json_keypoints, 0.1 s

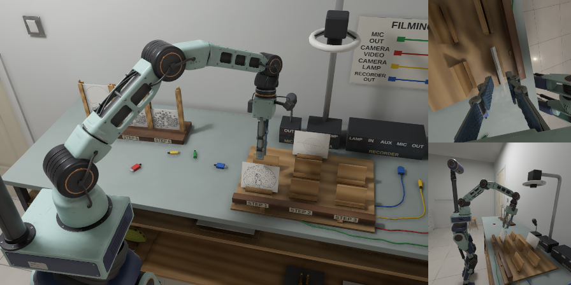R 390 -445 152, -31 3 -95, -95 9 31, 30. Base. Camera -687 -535 1021, 77 18 -61, 18 -98 -5
{"arm": {"points": [426.9, -448.2, 265.9, 413.7, -447.1, 144.1, 366.6, -442.4, 159.4]}, "base": [0.0, 0.0, 0.000]}

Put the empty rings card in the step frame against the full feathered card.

{"arm": {"points": [423.0, -448.7, 259.0, 409.9, -448.5, 137.1, 362.8, -443.8, 152.3]}}
